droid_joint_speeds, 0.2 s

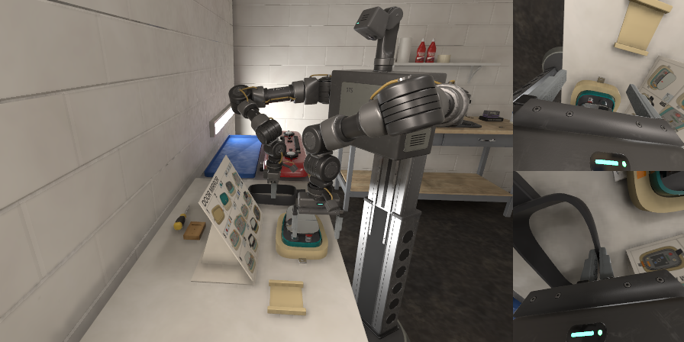R joints 86 31 -121 129 -65 -24 -140, 351 -224 71, 0 0 -100, 58 81 0, 6. L joints 99 27 -119 117 -64 -4 57, 451 200 147, 1 0 -100, 87 -49 1, 110. Torso joints 890. Base. Camera 941 802 625, -41 -84 -35, -90 44 0

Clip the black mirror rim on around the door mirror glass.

[0.50, -0.39, 0.20, 0.16, -0.12, 0.54, 1.57, 1.00, 0.01, 0.01, 0.01, 0.00, -0.01, 0.02, 0.00, 0.00, -0.008, 0.000, 0.000, 0.00]
